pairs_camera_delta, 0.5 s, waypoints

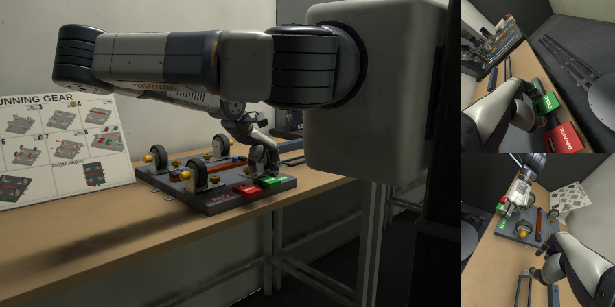R 203 -111 1091, 1 97 26, -94 10 -33, 15, tips 15 26 124, 15 68 125, 6 44 75, -10 40 66, -21 39 59. L 83 61 909, 2 97 25, -78 17 -60, 34, tips 15 -22 124, 24 -72 125, 6 -72 125, -10 -42 56, -22 -42 51. Base. Camera 1164, -2 -97 -25

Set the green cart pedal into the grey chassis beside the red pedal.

R: position x=+0 y=+0 z=+0 grip=-1 thumb thumb_x=+0 thumb_y=+0 thumb_z=+0 index index_x=+0 index_y=+0 index_z=+0 middle middle_x=+0 middle_y=+0 middle_z=+0 ring ring_x=+0 ring_y=+0 ring_z=+0 little little_x=+0 little_y=+0 little_z=+0 | L: position x=+0 y=+8 z=+2 grip=-15 thumb thumb_x=+3 thumb_y=-29 thumb_z=-9 index index_x=-2 index_y=+15 index_z=-4 middle middle_x=-1 middle_y=+14 middle_z=-5 ring ring_x=+0 ring_y=+0 ring_z=+0 little little_x=+0 little_y=+0 little_z=+1 | base forward=+0 left=+0 turn_left=+0.0
